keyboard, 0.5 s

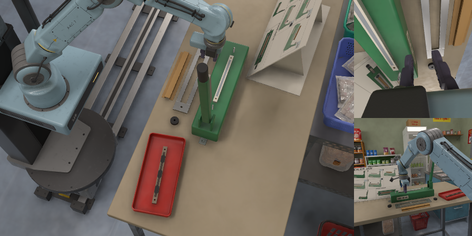R 85 1231 861, 0 100 0, -94 0 35, 31. Base. Camera 1329, -3 89 46, 100 3 0

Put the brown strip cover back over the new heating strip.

> a76 f30 w45
